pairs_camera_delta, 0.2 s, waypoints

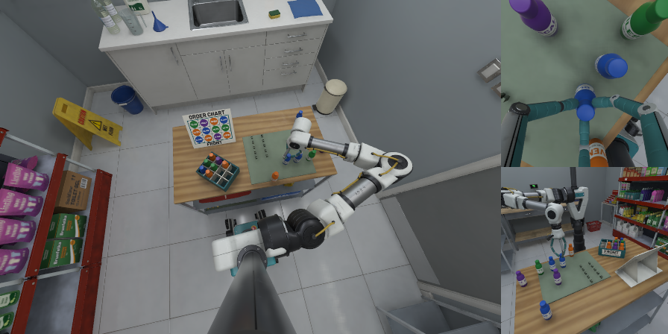R 236 -72 1038, 1 37 93, 24 90 -36, 23, tips 0 -16 200, 16 10 200, -16 9 200. Base. Camera 1853, 0 -37 -93

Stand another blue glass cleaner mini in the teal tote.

position x=+0 y=-1 z=-2 grip=-17 thumb thumb_x=+0 thumb_y=+13 thumb_z=-4 index index_x=-14 index_y=-8 index_z=-5 middle middle_x=+16 middle_y=-9 middle_z=-6 | base forward=+0 left=+0 turn_left=+0.0
